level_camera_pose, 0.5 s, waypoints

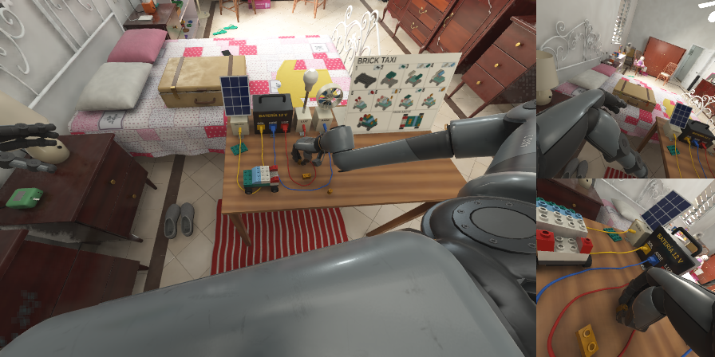R 131 608 439, 1 100 -1, -68 1 73, 11, tips 17 33 124, 25 61 125, 6 60 124, -13 41 67. L -473 308 253, 70 59 41, 51 -1 -86, 96, tips 17 13 122, 29 -106 123, 6 -107 125, -18 -107 121. Camera 632, 0 86 50, 100 0 0
R533652360501600499432501573011t500500500i500500500m500500500r500500500 L382577313570559541551499414096t500500500i500500500m500500500r500500500

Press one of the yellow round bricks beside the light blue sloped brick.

R533652360501600499432501573000t502520493i499490496m500490496r500500497
